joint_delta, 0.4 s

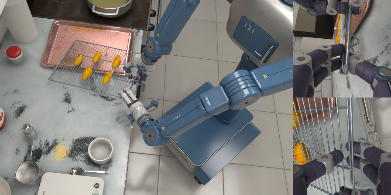R joints 139 -11 121 -68 -9 -44, 513 -249 990, 26 -25 -93, -43 83 -34, 3, tips 0 -7 139, 12 13 145, -12 14 145. L joints 91 -21 45 -90 72 53, 588 -208 997, -14 -97 -22, -9 23 -97, 0, tips 0 6 144, 12 -4 144, -12 -4 145. Torso joints 826. Camera 939 223 1981, -37 -32 -87, -76 64 8

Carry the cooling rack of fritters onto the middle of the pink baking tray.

R495460475783473334497t500519490i500479490m500478489 L495496494517490482500t500473483i500520490m500524484
